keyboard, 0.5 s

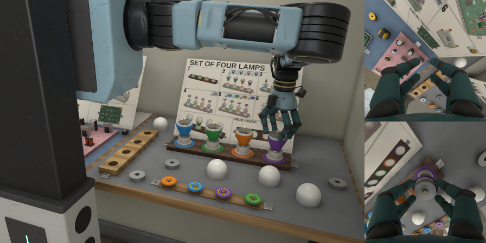R 293 364 821, 0 100 0, 50 0 -87, 41, tips 19 -28 131, 19 29 131, -19 28 131, -19 -28 131. L -275 267 1068, 0 100 1, 90 0 43, 19, tips 19 18 131, 19 -18 131, -19 -18 131, -19 18 131. Base. Camera 469, 0 38 93, 100 -1 0

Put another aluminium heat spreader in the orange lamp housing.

R> d14 r32 s13 q4 z5 thumb 0 -3 0 index 0 3 0 middle 0 3 0 ring 0 -3 0 L> x1
